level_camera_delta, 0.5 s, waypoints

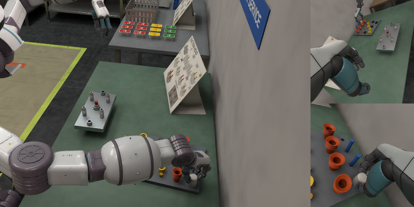R 206 920 782, 0 100 0, 83 0 56, 24, tips 22 35 152, 33 80 154, 8 80 154. L -256 678 1570, 0 100 0, -62 0 78, 50, tips 21 -23 153, 30 -93 155, 6 -94 154. Base. Camera 981, 4 59 81, 100 -6 0

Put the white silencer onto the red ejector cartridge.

R489425509500500500485t503525491i498485496m500487495 L500500500500500500499t500500500i500500500m500500500 B500500500
